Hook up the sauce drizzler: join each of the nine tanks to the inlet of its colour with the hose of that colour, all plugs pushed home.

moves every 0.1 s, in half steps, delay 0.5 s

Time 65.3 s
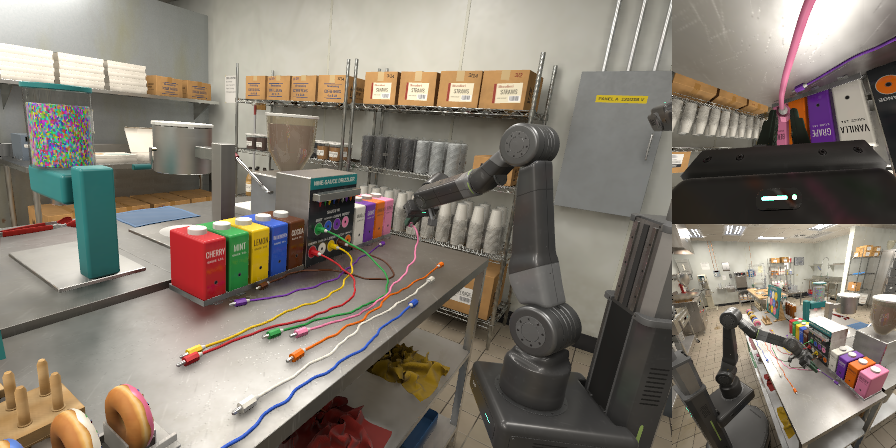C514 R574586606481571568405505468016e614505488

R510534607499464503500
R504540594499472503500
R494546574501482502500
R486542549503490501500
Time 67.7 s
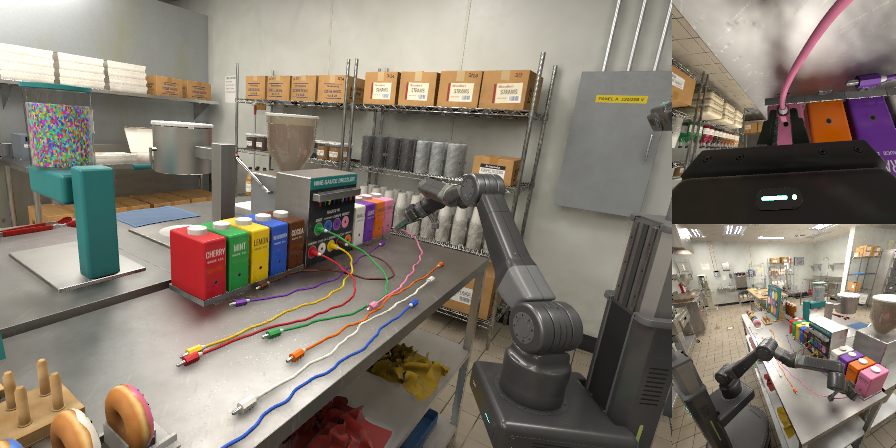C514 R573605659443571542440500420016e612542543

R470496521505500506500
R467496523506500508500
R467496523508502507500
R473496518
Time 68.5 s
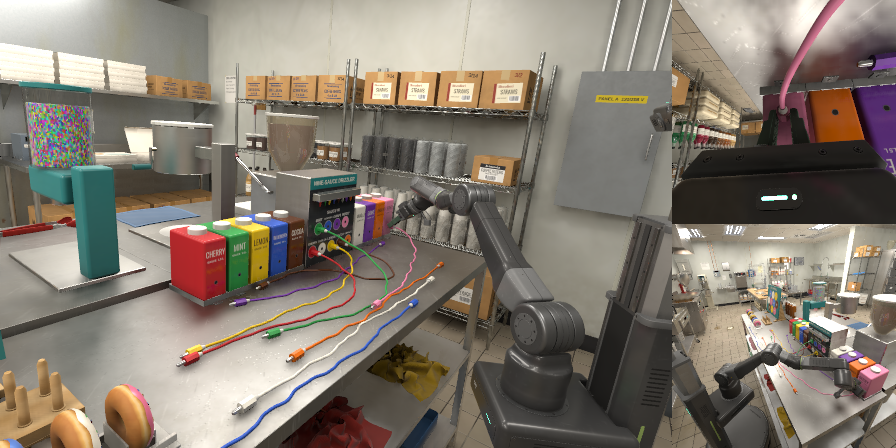C514 R566604664442571540442499419016e609550548

R498498496
R498498496
hold
hold
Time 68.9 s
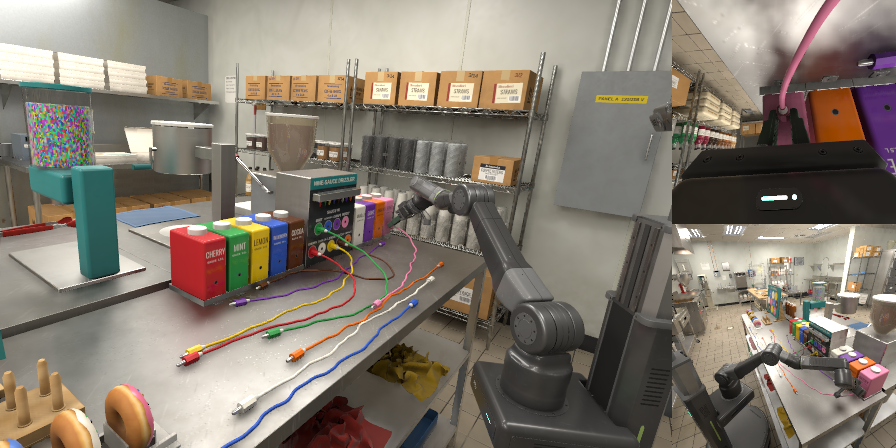C514 R566604664443572541441499419016e608549548

R498498496500500500511
hold
hold
R501498497
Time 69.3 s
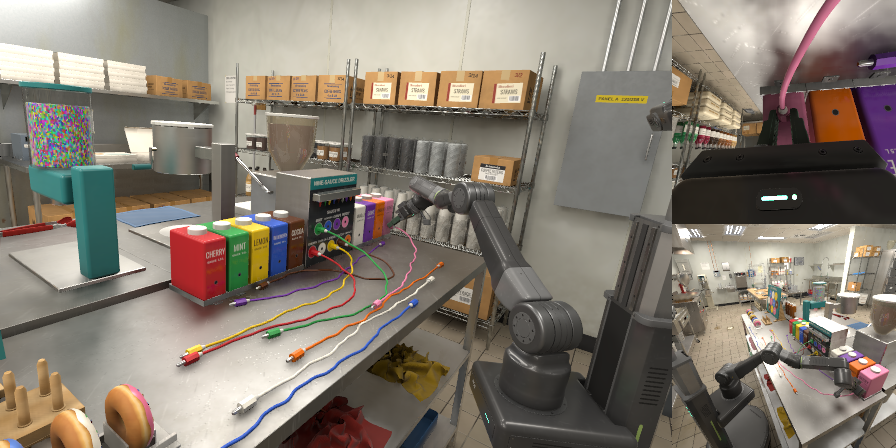C514 R566604664444572541441500419016e608549547

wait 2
R507490492
R517478485
R522468476500506500500
R520470468500516500500
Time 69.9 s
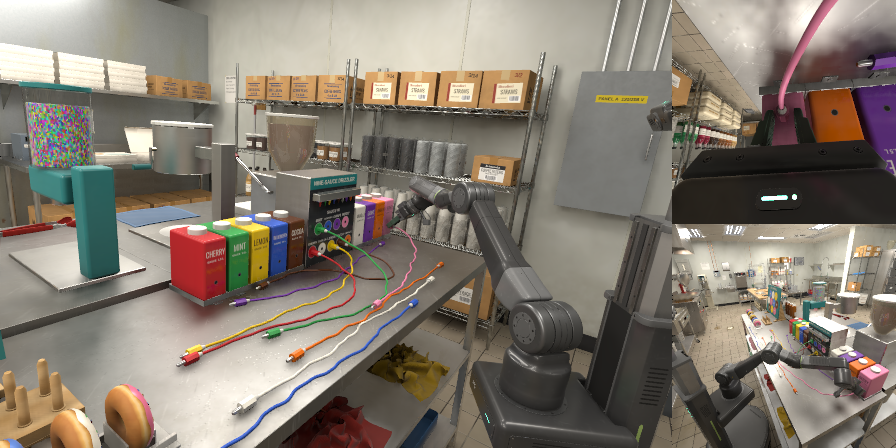C514 R566604664444572541441500419027e608548547

R510478462500528500503
R498490456500538500500
R493498454498544501500
R491500455499548503500
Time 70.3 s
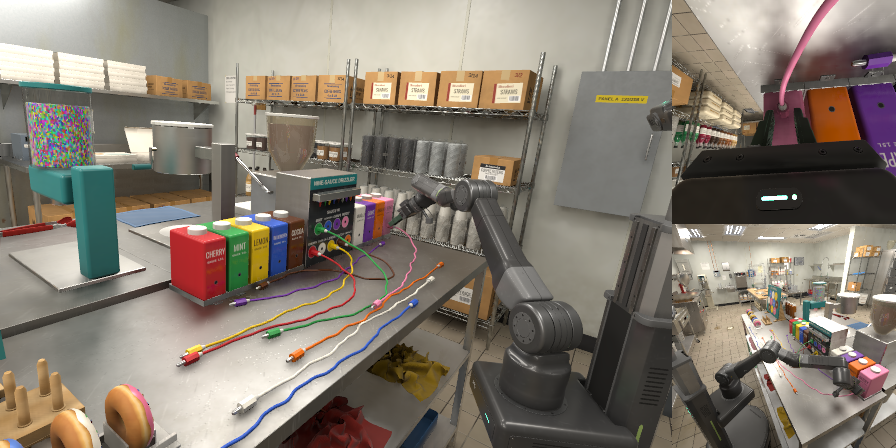C514 R569601662444572541441500420027e610546546

R490500456501550502500
R487500455500548500500
R483502457499548503500
R481504462499550503500
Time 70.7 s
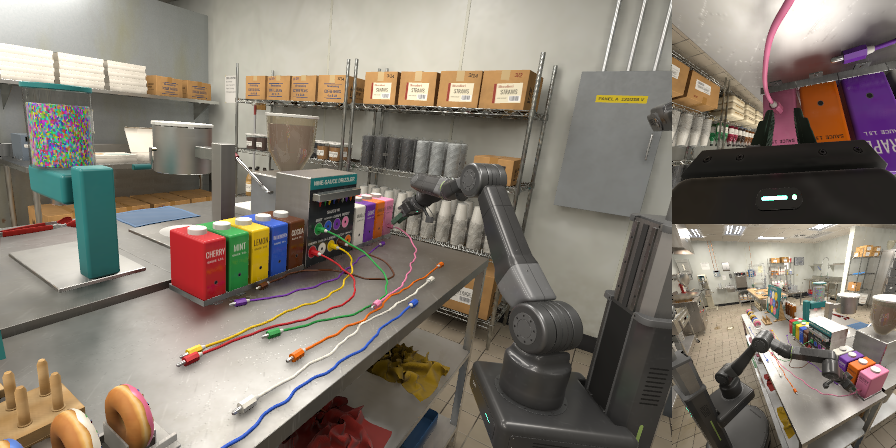C514 R570598653455572553423499436030e609533534

R476504465501550502500
R472502467501550502500
R472502469501548502500
R473502469504548503500
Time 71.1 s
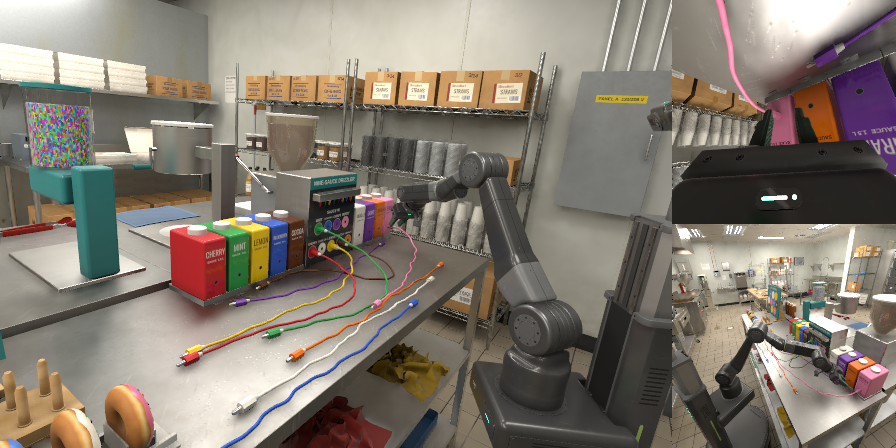C514 R567598643479571567404497472030e602523520

R476502469504546503500
R479500475501538502500
R485500483501526502500
hold
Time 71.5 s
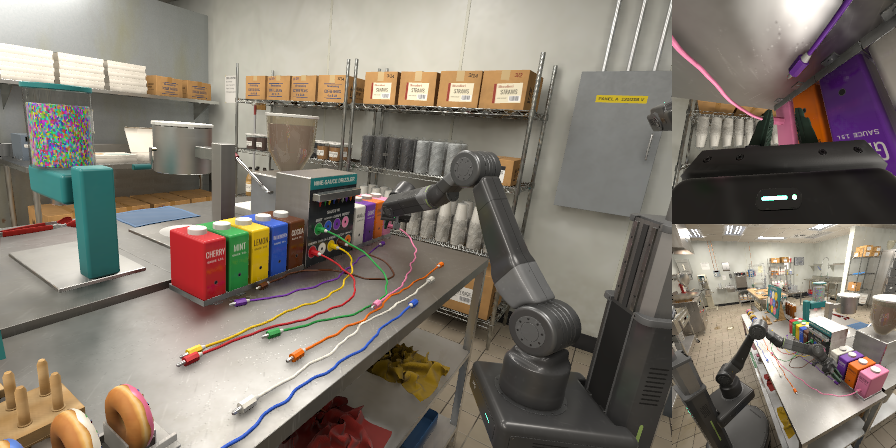C514 R561600636504571570400496509030e594524517

hold
R504496498
hold
hold
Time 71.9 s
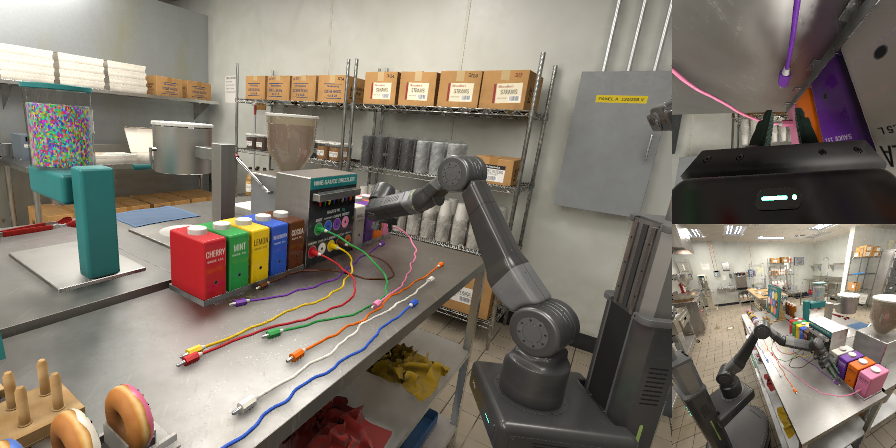C514 R556600631522570568406495535030e587527517

R502514504
R500532509
R499544512
R500546509
R501540506500498500500
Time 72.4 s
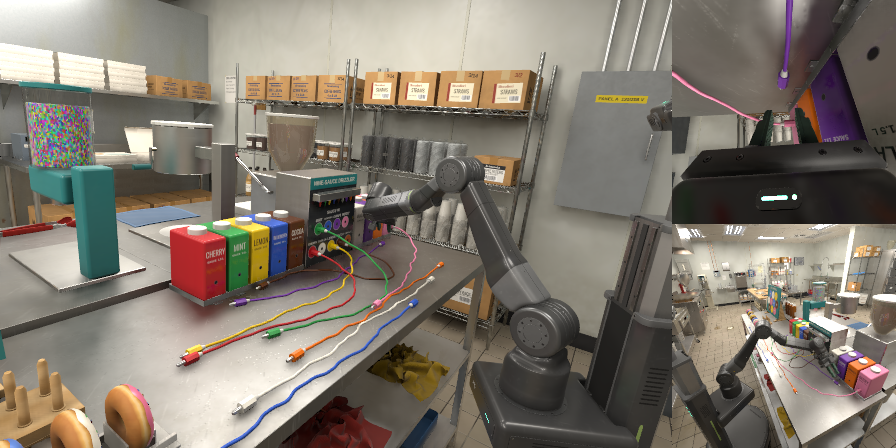C514 R556600630523570567407495537030e586528517

R502534504
R503526501
R502520499
hold
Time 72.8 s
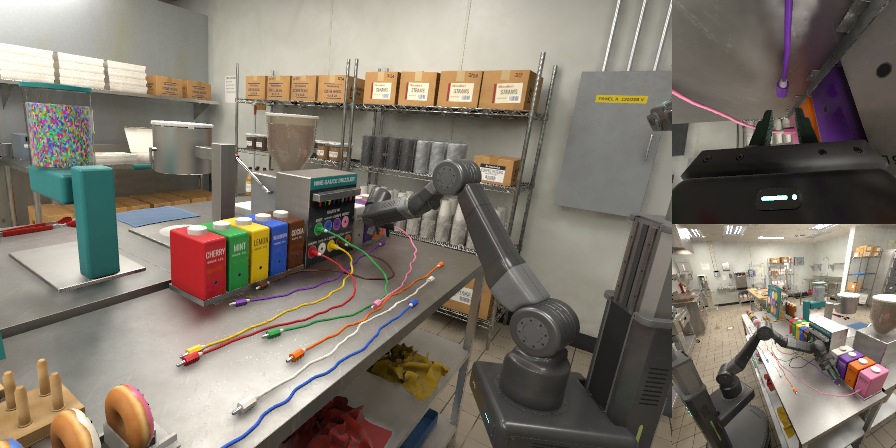C514 R556607632523570567407495537030e585531520

R501500497
R501498497500500500470
hold
hold
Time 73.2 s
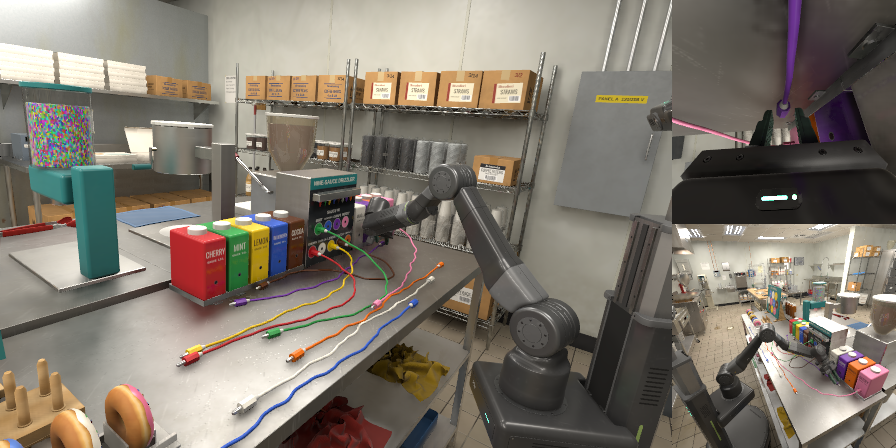C514 R556615634523570567407495537030e583534523

hold
hold
hold
hold
hold
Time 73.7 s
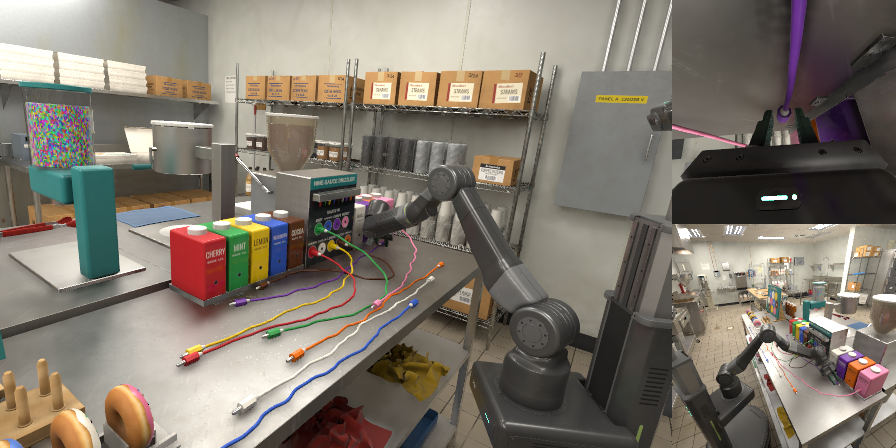C514 R556616634523570567407495537030e583535523

hold
hold
R504496498
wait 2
R502498499
hold
R504494498
R508472494
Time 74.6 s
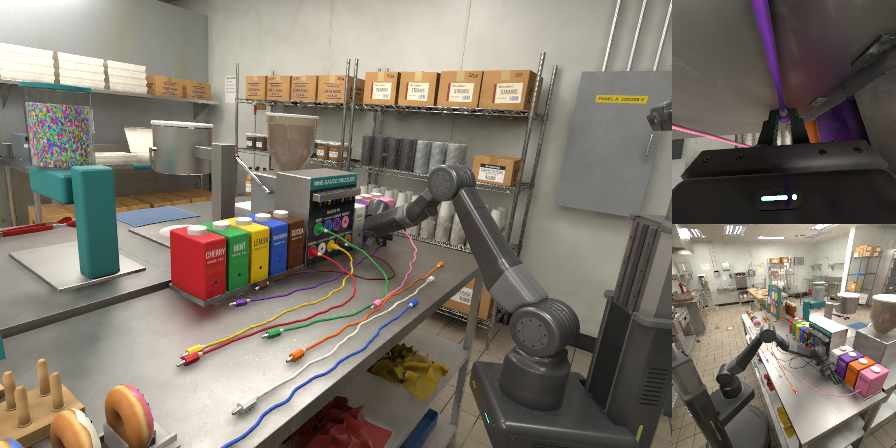C514 R556616634523570567407495537016e583535523

R513448489500496500500
R512438488500486500500
R509442487500476500500
R505456488499466498500
R502470490499456498500
R499484489500452500500
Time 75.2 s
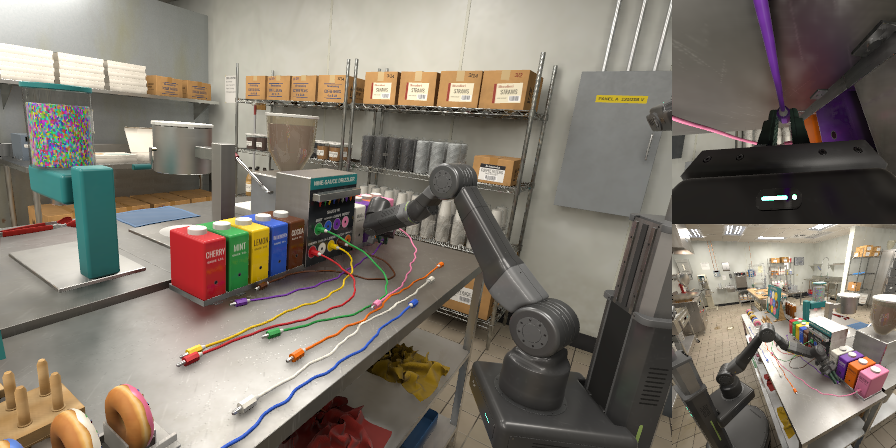C514 R556612633522570567407495536016e584533522

R499490489500452500500
R499496489499450498500
R498496487501450497500
R498496487501452497500
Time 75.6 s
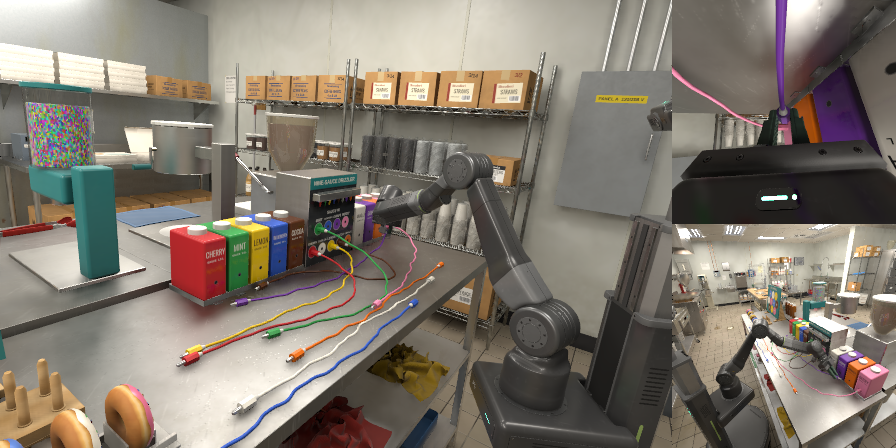C514 R558601631508571570401496515016e591525516

R498496487501452497500
R500496487501450497500
R497496484501450497500
R496496482499450498500
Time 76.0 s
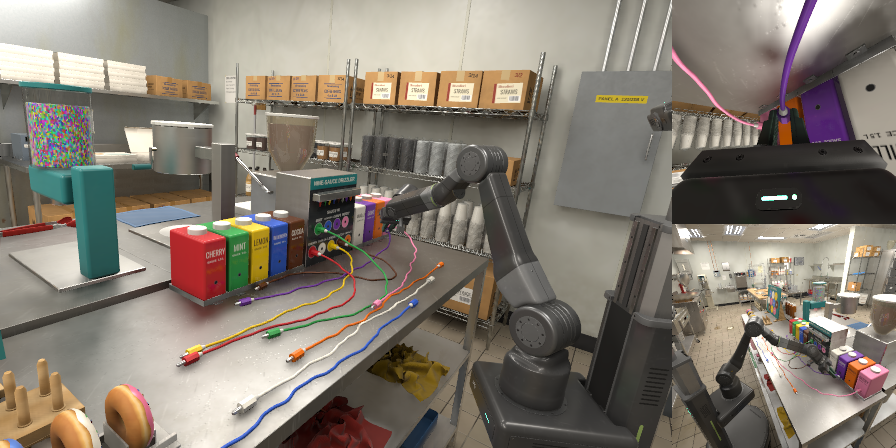C514 R557600629482571568403497478016e598519512

R495500485499454498500
R488510495502464499500
R483524502502476499500
R481532507500488500500
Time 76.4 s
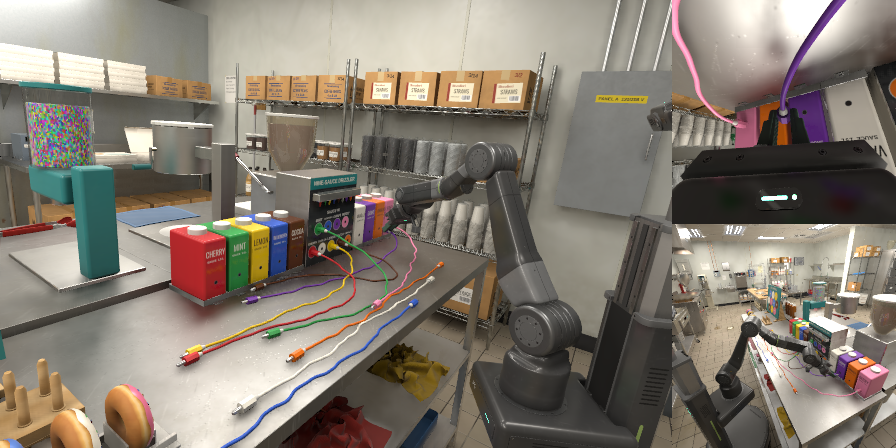C514 R557600627460570559417499444016e603517511

R482528509
R489516505
hold
hold
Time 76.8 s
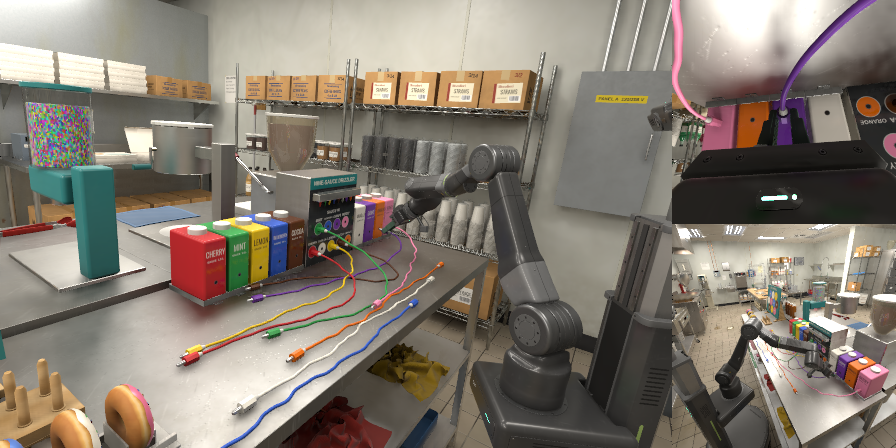C514 R555601625445571544437500422016e607519515

hold
hold
R491496504498498496500
R483492511495498494500
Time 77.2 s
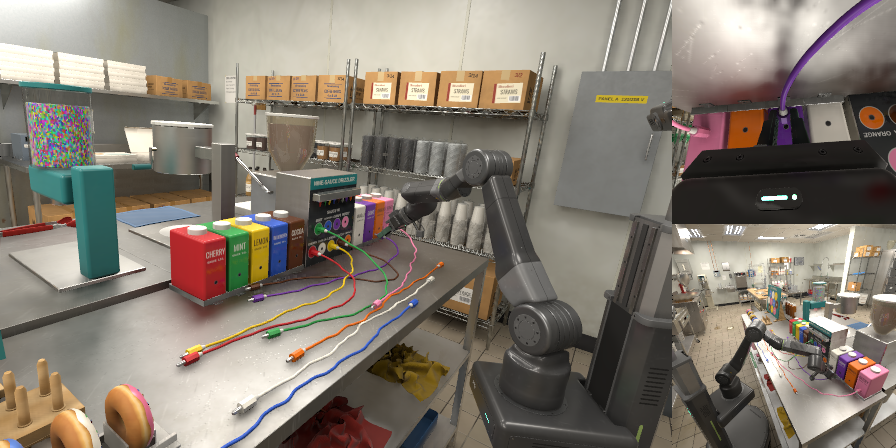C514 R552606627443571543440500420016e605522520

R478492515495498494500
R478492515498498496500
R478496515
R478496515
R477498516502500504500
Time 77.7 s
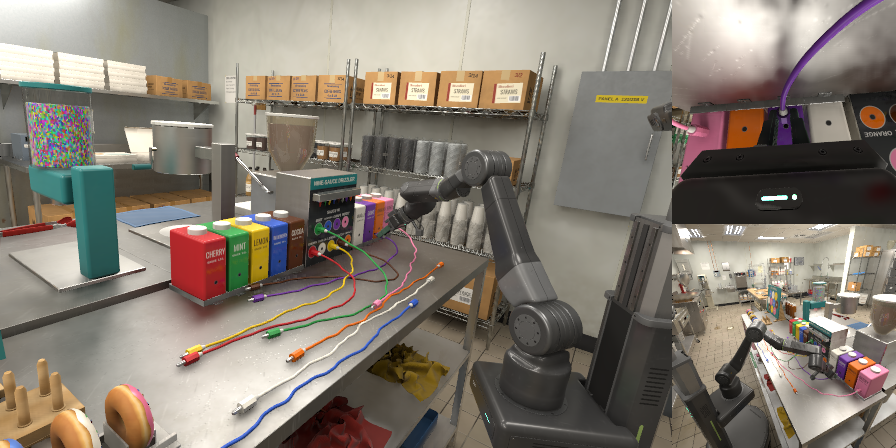C514 R551606628444572541440500420016e604523521

R472498520505500506500
R472498520
R466498526507502505500
R468498525
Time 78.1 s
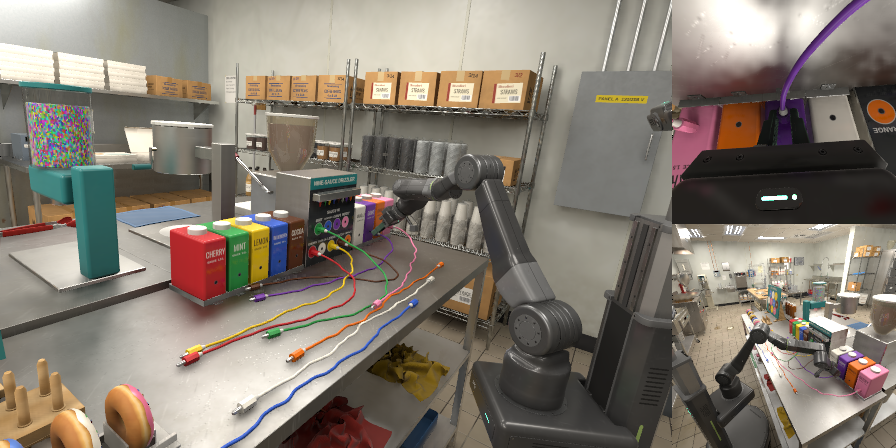C514 R546605631446574539441500419016e601526524

R474498520
R480498514505502506500
R488498508504502503500
R496498502503500501500
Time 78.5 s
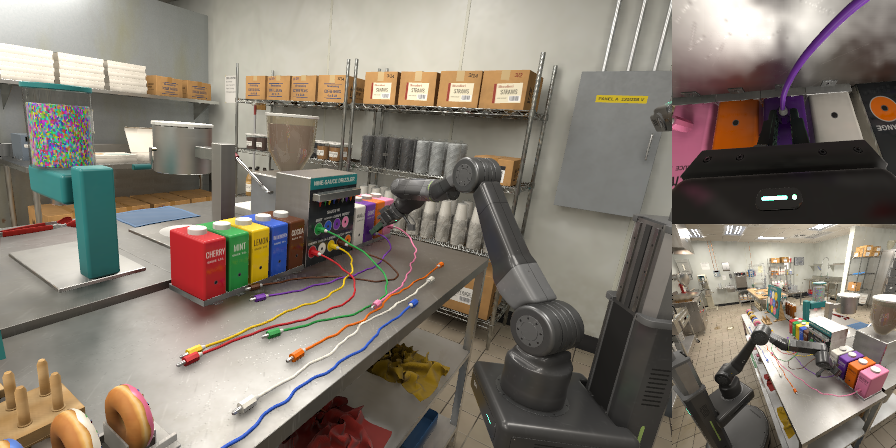C514 R544605633445574538442499419016e600529526

R501500497502500499500
R503500496
hold
hold
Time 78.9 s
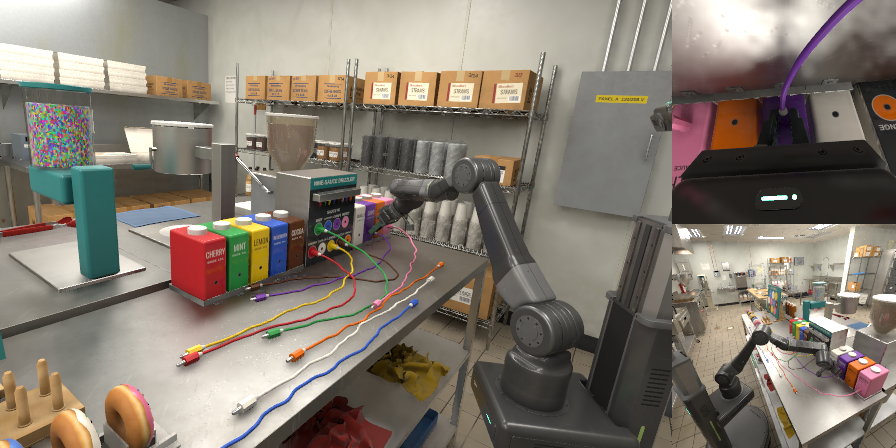C514 R544605633446575539441499419016e599529526

R501500497500500500511
hold
hold
hold
R508488494
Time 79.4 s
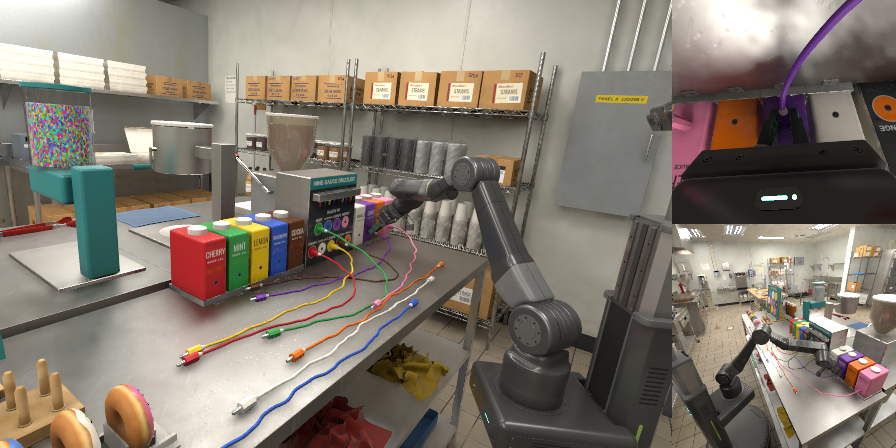C514 R544605633446575539441500419016e599528525

R519476484
R531468473500508500500
R542472464500518500500
R549478454501528502500
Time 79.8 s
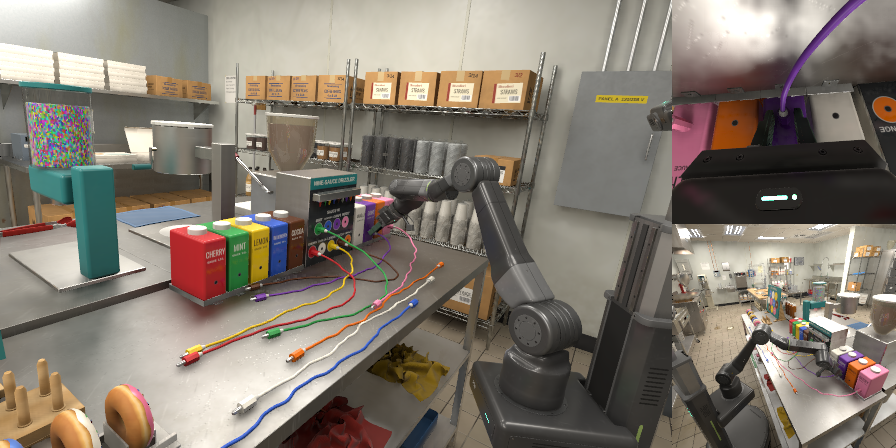C514 R544605633446575539441500419027e599528525

R553490449501540502500
R556498446500548500500
R558502445502550499500
R556502446503550501500
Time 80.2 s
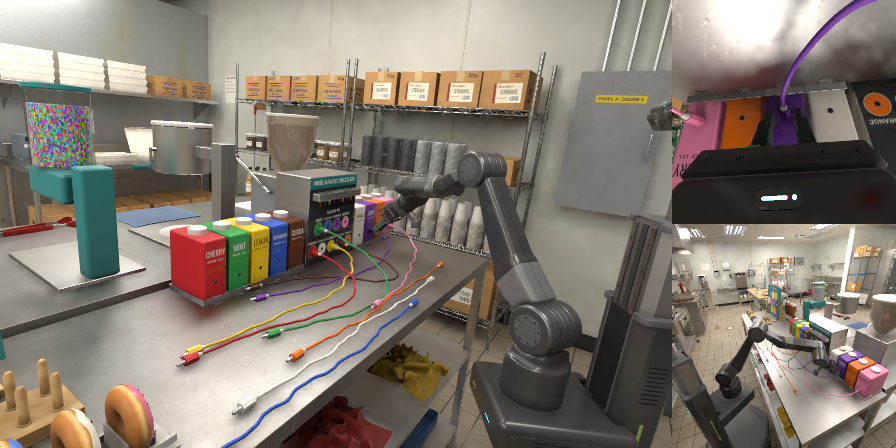C514 R549600629448575542437500422027e602524521

R550500448503546501500
R547500450502544499500
R547502450500546500500
R551502450501548502500
